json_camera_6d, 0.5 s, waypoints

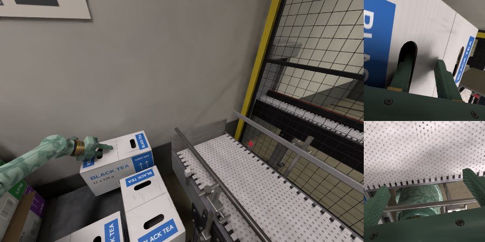R 458 276 29, -1 84 55, 54 47 -70, 110. L -377 152 705, 56 25 79, 60 -78 -18, 33. Base. Head 17 33. Camera 891, 0 -83 -55
{"right": {"position": [0.458, 0.276, 0.029], "rotation": [0.844, -0.290, 0.451, 0.536, 0.467, -0.704], "gripper": 0.110}, "left": {"position": [-0.377, 0.152, 0.705], "rotation": [-0.570, -0.580, 0.582, 0.604, -0.776, -0.182], "gripper": 0.033}, "base": [0.000, 0.000, 0.000], "head": [0.298, 0.580]}

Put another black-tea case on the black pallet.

{"right": {"position": [0.459, 0.277, 0.028], "rotation": [0.845, -0.296, 0.445, 0.534, 0.467, -0.705], "gripper": 0.110}, "left": {"position": [-0.381, 0.181, 0.713], "rotation": [-0.588, -0.560, 0.583, 0.572, -0.798, -0.189], "gripper": 0.030}, "base": [0.000, 0.000, 0.000], "head": [0.297, 0.577]}
